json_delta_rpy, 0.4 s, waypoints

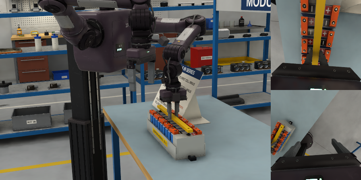R 455 -380 365, 0 0 -100, 0 -100 0, 110. L 372 20 123, 0 0 -100, 68 73 0, 21. Base. Camera 1059 -1394 638, -51 82 -24, 85 52 -3

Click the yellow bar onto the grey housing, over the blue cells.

{"right": {"position": {"x": 0.0, "y": 0.1, "z": 0.0}, "rotation": {"roll": -0.1, "pitch": 0.0, "yaw": 0.0}}, "left": {"position": {"x": 0.9, "y": 0.2, "z": -15.5}, "rotation": {"roll": 0.0, "pitch": -0.1, "yaw": 0.0}, "grip": 0.00}, "base": {"forward": 0.0, "left": -0.1, "turn_left": 0.0}}
